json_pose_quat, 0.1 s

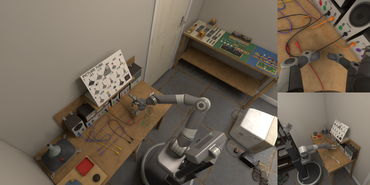R 605 -51 96, 58 34 -74, 72 -65 26, 20, tips 0 -23 158, 30 125 157, 0 21 160, -30 122 159. Camera 117 593 1460, 33 -49 -81, -77 -63 7
{"arm": {"position": [0.605, -0.051, 0.096], "rotation": [0.024, -0.833, -0.420, -0.359], "gripper": 0.020, "thumb": [0.000, -0.023, 0.158], "index": [0.030, 0.125, 0.157], "middle": [0.000, 0.021, 0.160], "ring": [-0.030, 0.122, 0.159]}}

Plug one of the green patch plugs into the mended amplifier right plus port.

{"arm": {"position": [0.575, -0.056, 0.093], "rotation": [0.079, -0.790, -0.499, -0.348], "gripper": 0.021, "index": [0.030, 0.124, 0.157], "middle": [0.000, 0.020, 0.159], "ring": [-0.030, 0.125, 0.156]}}
